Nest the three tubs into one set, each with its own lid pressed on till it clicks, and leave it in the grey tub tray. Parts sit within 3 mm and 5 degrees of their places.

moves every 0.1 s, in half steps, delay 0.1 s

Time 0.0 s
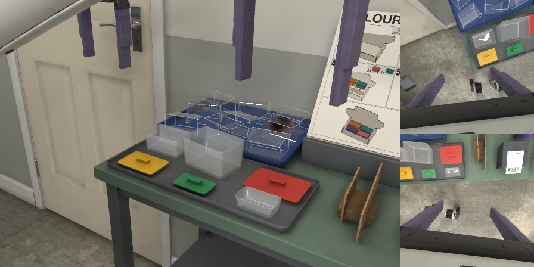C524 R526538370500600500571500429128e512483297 L448553466500600500571500430128e374498462

hold
B503500505
B510500519
R500500503 B520501537
L499504504 B528501552
R500502506 B533502560
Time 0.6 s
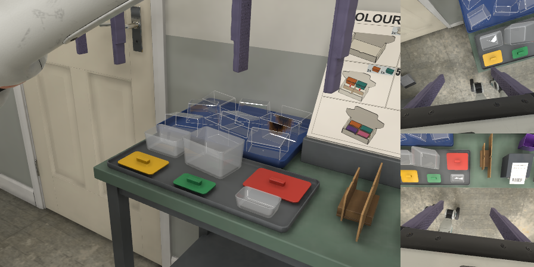C524 R527538384500600500576500435128e517483307 L442553474500600500576500435128e370498464

L499500501 B534502562
R498500501 B530502557
B524501545
B515500529
R501498494
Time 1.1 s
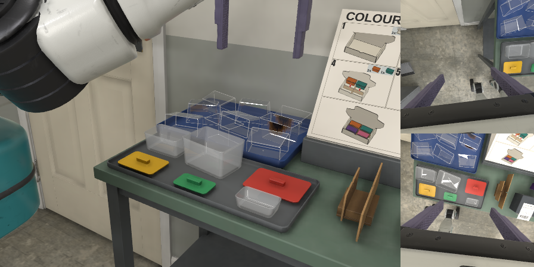C524 R524538425500600500588500452128e531483348 L423553495500600500588500452128e353498470

R503498493 L502498496
L502498496
hold
hold
hold
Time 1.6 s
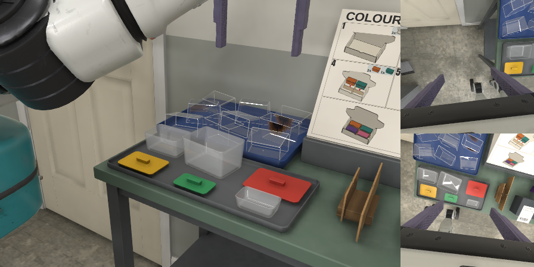C524 R524538425500600500588500452128e532483351 L422553495500600500588500453128e352498470

hold
R494508499500508500460
R488518500500516500460
R478532499500530500460
R468544499500544500500
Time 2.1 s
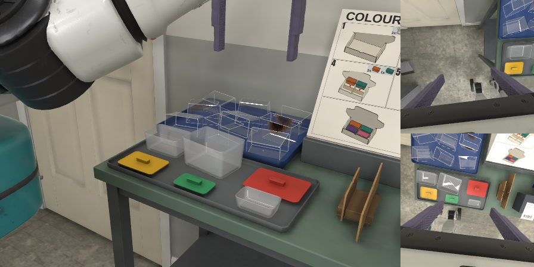C524 R522542425500600500581500441128e532484351 L422553495500600500588500453128e352498470

R461554499500554500500
R460560500501558502460e500504504
R460562500501558502460e499500506
R460562500500560500460
R461564499500560500479
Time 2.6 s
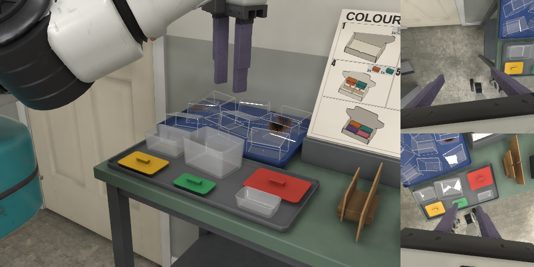C524 R512556425500600500544500410040e532485352 L422553495500600500588500453128e352498470

R463564497501560502500
R466564498501560502500
R466566498501560502500
R467566500500560500500e494504528
R471566499500560500500e498514527
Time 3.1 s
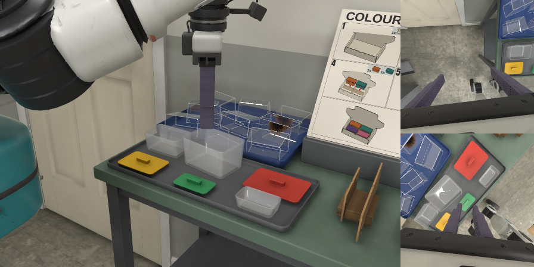C524 R502574424500600500488500401030e532487358 L422553495500600500588500453128e352498470

R477564501501556502500e505532523
R481558500503550501500e503530519
R487542499502536499500
R493524500500522500500
R496510500
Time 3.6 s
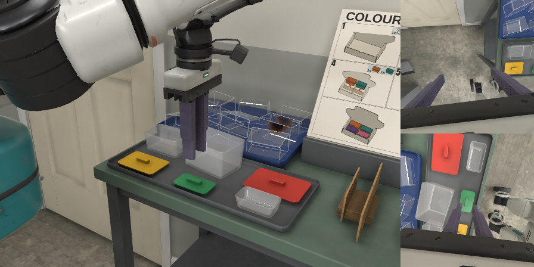C524 R497589424500600500447500415030e532493364 L422553495500600500588500453128e352498470

R500504500
R500500500500500500500
hold
R500502500
R503516501
R503534501
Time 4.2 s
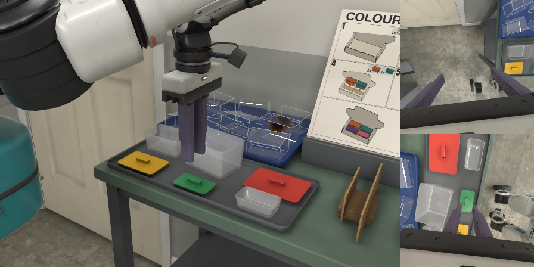C524 R496590424500600500445500416030e531493365 L422553495500600500588500453128e352498470

R502554503e507540512
R501566502501502502500e509550511
R502554499
R501532502502500499500
hold
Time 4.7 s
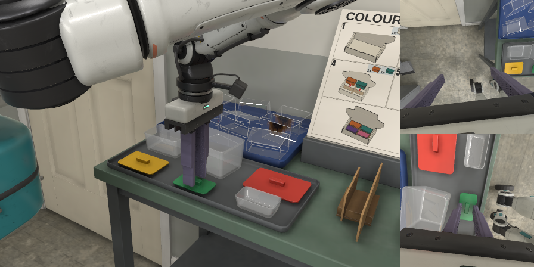C524 R497604425500600500444500417030e533502368 L422553495500600500588500453128e352498470

R500504500
hold
R499500498
R499500498500500500470
hold
hold
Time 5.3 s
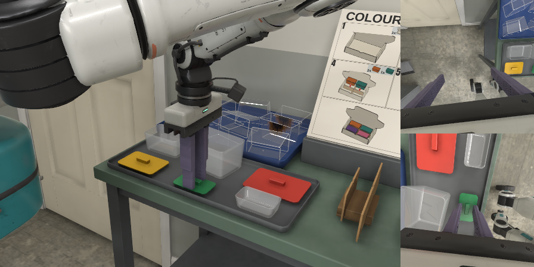C524 R497605425500600500445500417030e533503369 L422553495500600500588500453128e352498470

hold
hold
hold
R500496500
R501486502
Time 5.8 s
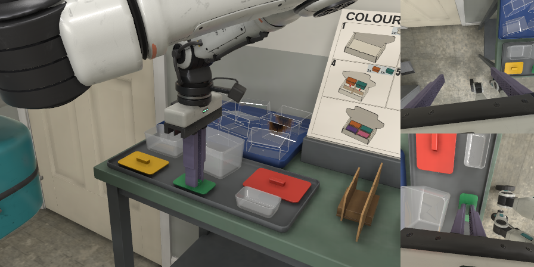C524 R497605425500600500445500417011e533503369 L422553495500600500588500453128e352498470

R503474498
R518462487
R537454476
R556460462
R573470451e525514413
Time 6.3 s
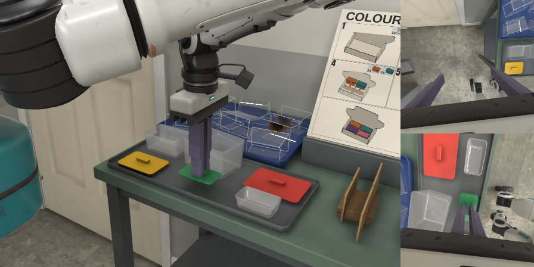C524 R501597422500600501445501417011e535500361 L422553495500600500588500453128e352498470

R583478445e523524405
R585486444e515520408
R582492446e506516420
R573496451e503520430
R553498464e501524450
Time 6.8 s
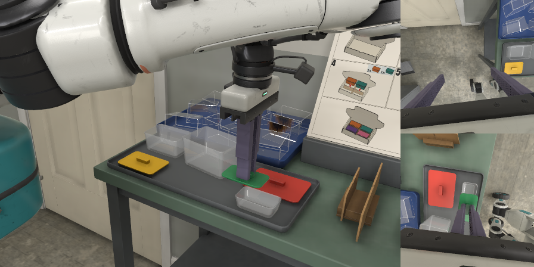C524 R523592407500600501445500417011e540504336 L422553495500600500588500453128e352498470

R534500479e501520471
R515500490e500508486
hold
R500500500
hold
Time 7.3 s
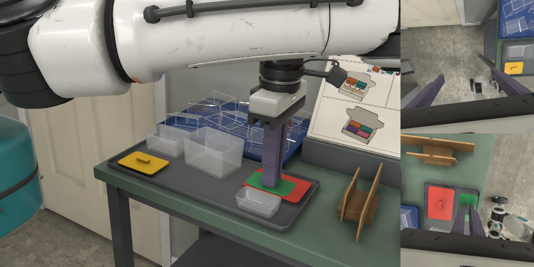C524 R531591402500600500445500417011e540508329 L422553495500600500588500453128e352498470

hold
R492504505
R486508511
R481516515
R478524514
R485526510
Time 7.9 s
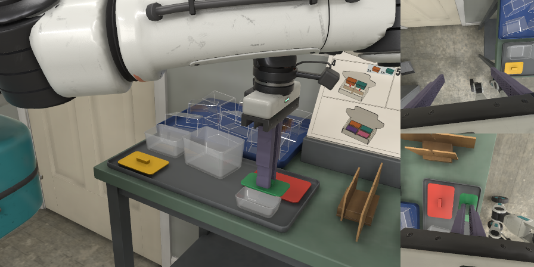C524 R528593404500600500444500417011e540508332 L422553495500600500588500453128e352498470

R495524503
R500522500
R502520499
R500518500
R498518501
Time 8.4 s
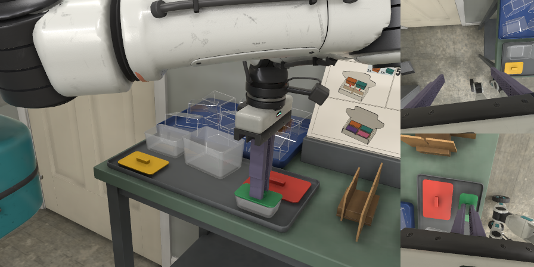C524 R527600405500600500444500417011e540509335 L422553495500600500588500453128e352498470

R500524500
R500526500
R500528500
hold
hold
R500514500
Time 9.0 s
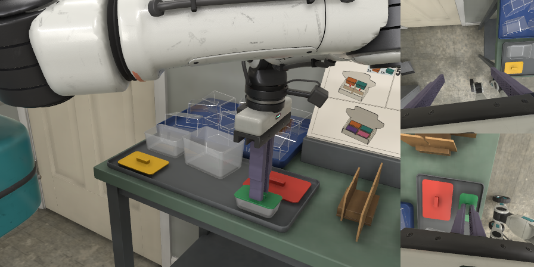C524 R526600405501600500444501417011e540510335 L422553494500600500588500453128e352498470

R500498500
R500466500
R498434501e497478488
R493428507e497474499
R486440519e497478518
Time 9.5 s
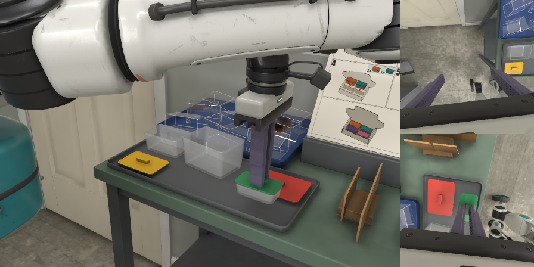C524 R526591405500600501445501417011e540508333 L422553495500600500588500453128e352498470

R470450543e496468545
R455452564e493468571
R446458575e487466584
R442468580
R443472581
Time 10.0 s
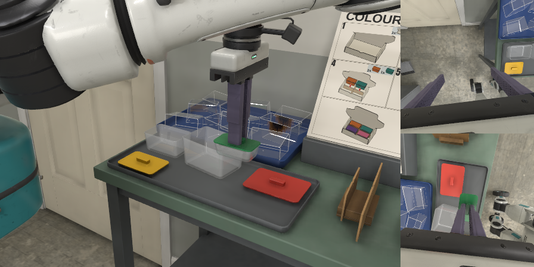C524 R514577423500600500444500417011e537498352 L422553495500600500588500453128e352498470

R440476581
R440482581
R441486582
R439492583e451490583
R439496583
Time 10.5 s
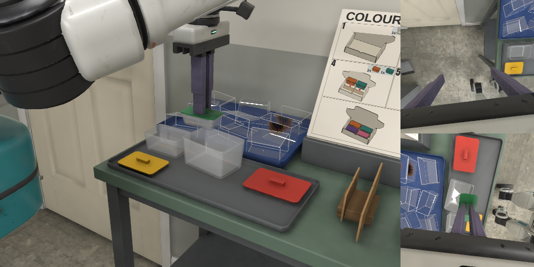C524 R499573443500600499444499417011e529495372 L422553495500600500588500453128e352498470

R441506582
R445520577
R458536560
R474546540
R490544518
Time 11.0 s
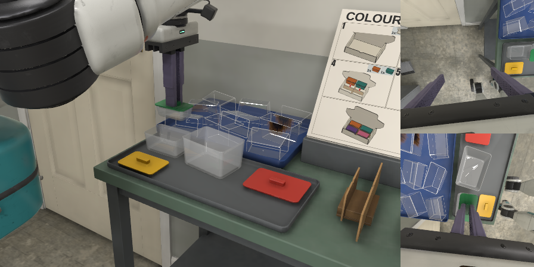C524 R485578462500600499444499417011e514498393 L422553495500600500588500453128e352498470

R498534504
R502518499
hold
hold
hold
R492508505
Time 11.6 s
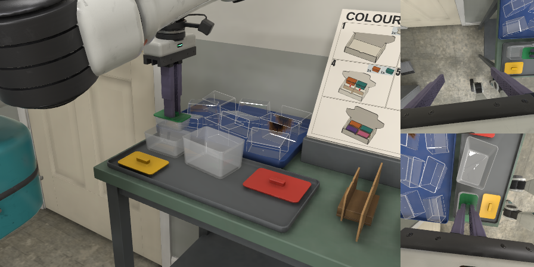C524 R484584464500600500445500417011e512502396 L422553495500600500588500453128e352498470

R483516511
R483530511
R490544506
R497552502
R499550503
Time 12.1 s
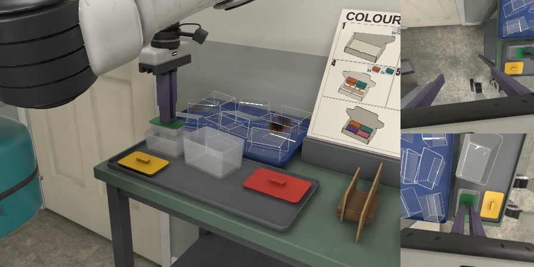C524 R481590466500600500445500417011e510506399 L422553495500600500588500453128e352498470

R500538500
R500524500500500500513
R500510500
hold
R500500500
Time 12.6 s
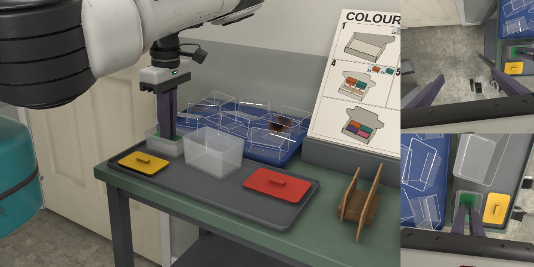C524 R481599466500600500444500417011e509510400 L422553495500600500588500453128e352498470

hold
hold
hold
hold
R500486500
R499472498500500500506
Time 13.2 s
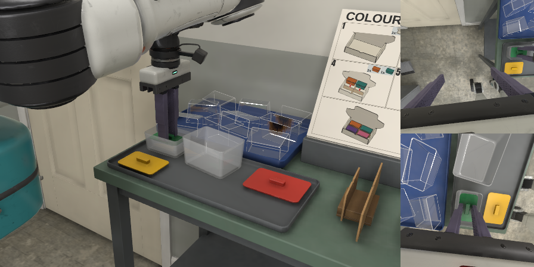C524 R481599466500600500444500417024e509510400 L422553495500600500588500453128e352498470

R494458490e505468492
R485456476
R467468452
R453490430
R452522428
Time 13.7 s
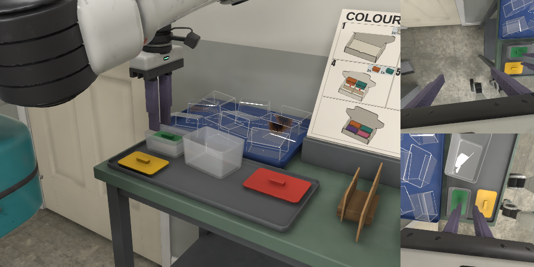C524 R474590456500600500445501417030e513502395 L422553495500600500588500453128e352498470

R461550439
R475564461
R489562483
R494546494
R497526499
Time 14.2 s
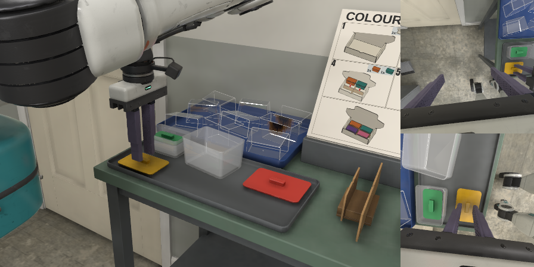C524 R468603447500600500444500417030e514506395 L422553495500600500588500453128e352498470

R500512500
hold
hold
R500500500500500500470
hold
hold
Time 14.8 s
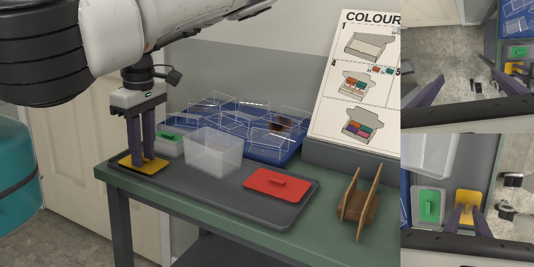C524 R468605447500600500444500417030e514508395 L422553495500600500588500453128e352498470

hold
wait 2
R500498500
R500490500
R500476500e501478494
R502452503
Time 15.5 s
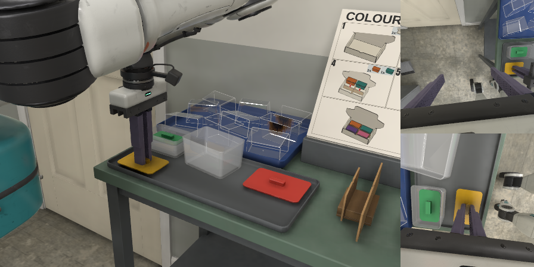C524 R468605447500600500444500417011e514508395 L422553495500600500588500453128e352498470

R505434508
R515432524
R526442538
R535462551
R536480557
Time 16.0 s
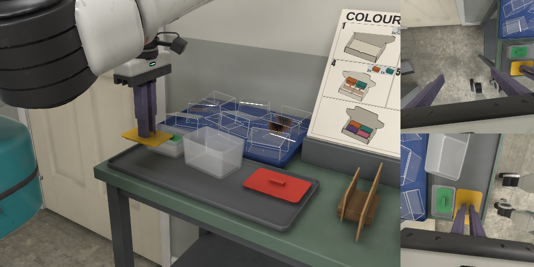C524 R471589452500600500444500417011e514500394 L422553495500600500588500453128e352498470

R529492546
R518498529
R510500512
R502500503
hold
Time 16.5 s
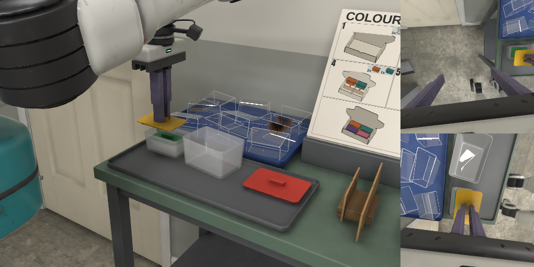C524 R478586462500600500444500417011e511502397 L422553495500600500588500453128e352498470

hold
R504504507
R510508515
R512518519
R512526519
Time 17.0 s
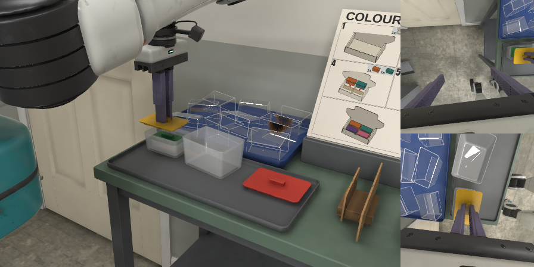C524 R479587464500600500445500417011e511503397 L422553495500600500588500453128e352498470

R507528512
R503524505
R501520502
R500518500
R500518500
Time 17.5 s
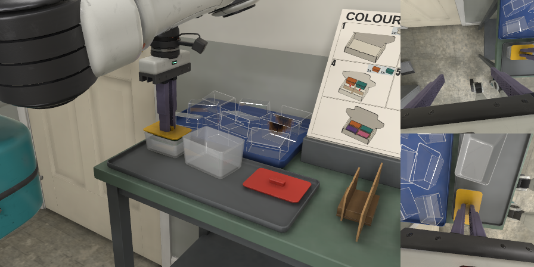C524 R481594466500600500444500417011e509507399 L422553495500600500588500453128e352498470

R500518500
R502524499
R501530497
hold
hold
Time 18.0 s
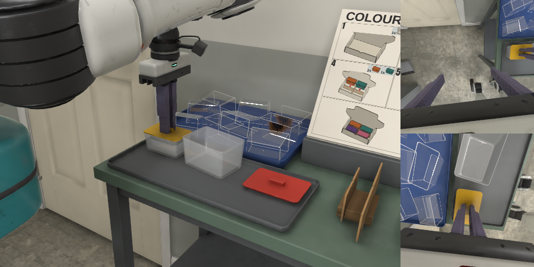C524 R481595466500600500444501417011e509508399 L422553494500600500588500453128e352498470

hold
R500522500
R500512500
R501492497
R501468497
R500438500
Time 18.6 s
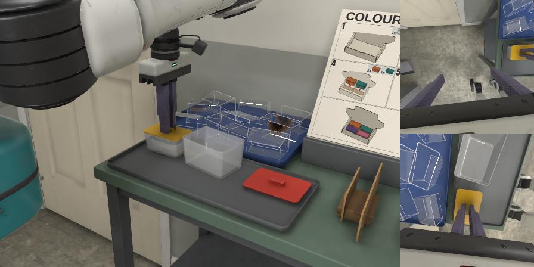C524 R481594466500600500444500417011e509508399 L422553495500600500588500453128e352498470

R500422500e497454492
R503426498500502500500
R508436495500504500500
R519448485500506500500
R533460474500506500500
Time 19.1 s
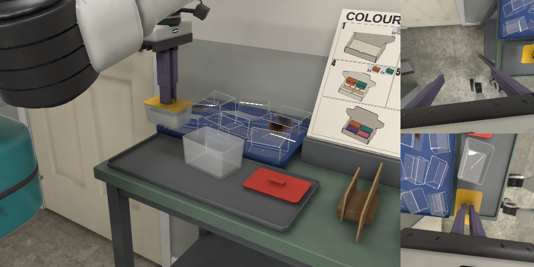C524 R482575465500600500443500418011e510498396 L422553495500600500588500453128e352498470

R551476461498508501500
R564488452498510501500
R568502447498510501500
R565508449500510500500
R554510459500508500500
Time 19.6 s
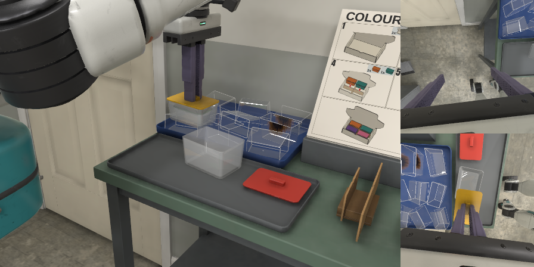C524 R498571453499600500436500423011e521495384 L422553495500600500588500453128e352498470

R542512469499506498500
R528510477497504499500
R518506487
hold
hold
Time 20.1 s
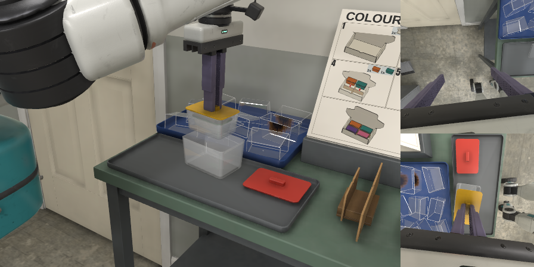C524 R507573446500600500433499426011e528496375 L422553495500600500588500453128e352498470

hold
hold
hold
R503506501
R504516500
R504532500e501506502
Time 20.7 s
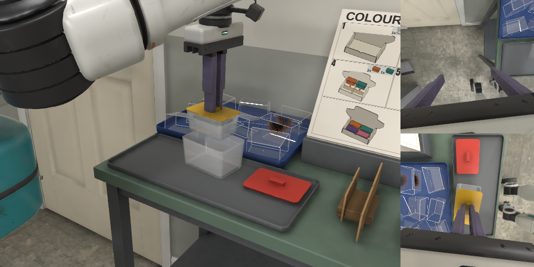C524 R507575446500600500433500426011e528497375 L422553495500600500588500453128e352498470

R503546501
R500558500
R500562500
R500552500502500499500
R500538500
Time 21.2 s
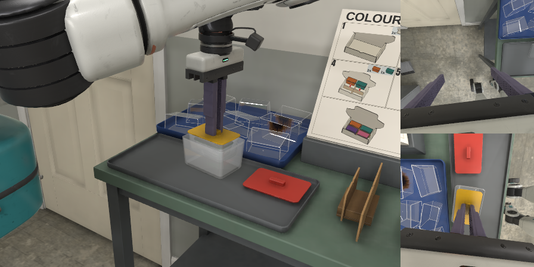C524 R507589446500600499433499426011e528502377 L422553495500600500588500453128e352498470

R500524500
R500516500500500500513
R500508500
hold
R500500500
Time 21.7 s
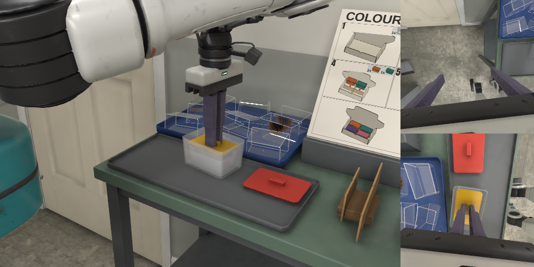C524 R507594446500600500433500426011e528505377 L422553495500600500588500453128e352498470

hold
hold
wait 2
R500484500
R502468499500500500506
R512456493
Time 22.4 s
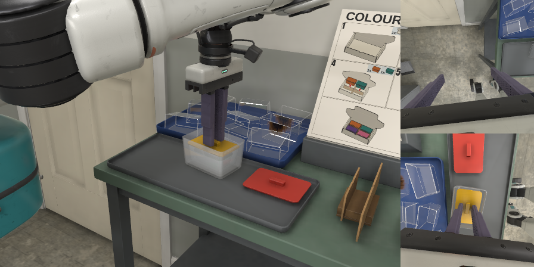C524 R507591446500600500433500426024e528504377 L422553495500600500588500453128e352498470

R524456482500496500500
R550474466500492500500
R574496448498492501500
R585518439498492501500e529508434
R585534439500490500500
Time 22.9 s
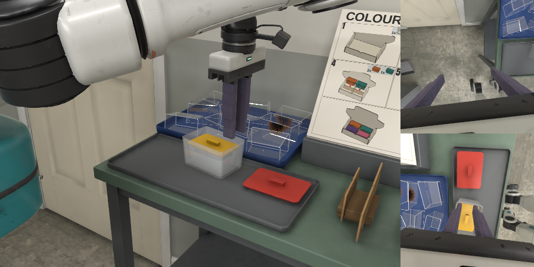C524 R520585437500600500437500423030e533502367 L422553495500600500588500453128e352498470

R579548445500490500500
R571558451500490500500
R551564465499492498500
R531562478499494498500
R514546491
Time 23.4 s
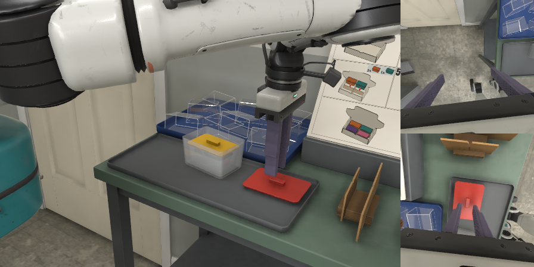C524 R538600424500600500444500417030e539508353 L422553495500600500588500453128e352498470

R503528498
R500512500
hold
R499500503
hold
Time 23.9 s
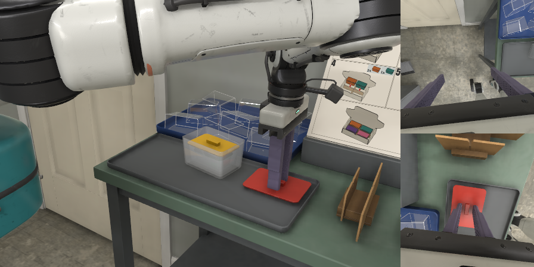C524 R539605424500600500445500417030e539511353 L422553495500600500588500453128e352498470

R500500500500500500470
hold
hold
hold
hold
hold
